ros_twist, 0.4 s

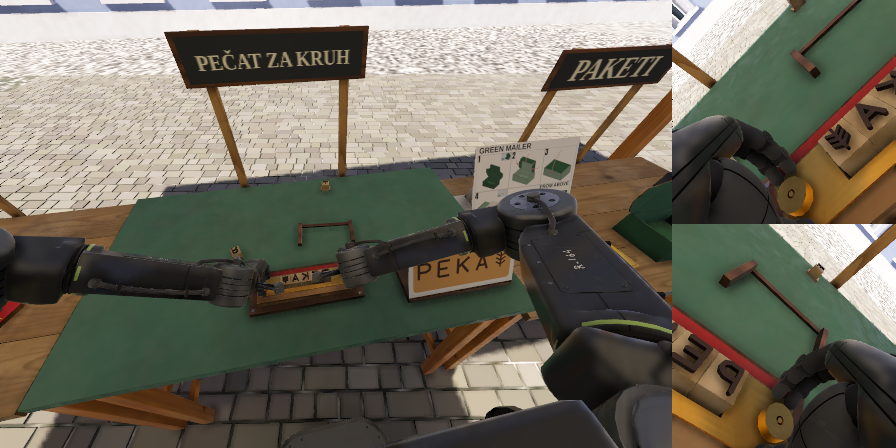R 478 -103 47, 0 0 -100, 99 -14 0, 36, tips 12 15 104, 20 64 105, 5 64 105, -8 33 54, -18 33 49. L 480 108 48, 0 0 -100, -100 6 0, 36, tips 13 -15 105, 20 -64 105, 5 -64 105, -8 -34 55, -18 -33 49. Base. Camera 133 -15 611, 68 -13 -73, -19 -98 0

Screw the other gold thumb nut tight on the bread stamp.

right_twist: {linear: {x: -0.004, y: -0.008, z: 0.059}, angular: {x: 0.00, y: 0.00, z: 0.04}}
right_gripper: {position: 0.036}
right_thumb: {thumb_x: 0.000, thumb_y: 0.000, thumb_z: 0.000}
right_index: {index_x: 0.000, index_y: 0.000, index_z: 0.000}
right_middle: {middle_x: 0.000, middle_y: 0.000, middle_z: 0.000}
right_ring: {ring_x: 0.000, ring_y: 0.003, ring_z: 0.003}
right_little: {little_x: 0.000, little_y: 0.000, little_z: 0.000}
left_twist: {linear: {x: -0.003, y: 0.007, z: 0.058}, angular: {x: 0.00, y: 0.00, z: 0.00}}
left_gripper: {position: 0.036}
left_thumb: {thumb_x: 0.000, thumb_y: 0.000, thumb_z: 0.000}
left_index: {index_x: 0.000, index_y: 0.000, index_z: 0.000}
left_middle: {middle_x: 0.000, middle_y: 0.000, middle_z: 0.000}
left_ring: {ring_x: 0.000, ring_y: 0.000, ring_z: 0.000}
left_little: {little_x: 0.000, little_y: 0.000, little_z: 0.000}
cmd_vel: {linear: {x: 0.000, y: 0.000}, angular: {z: 0.000}}
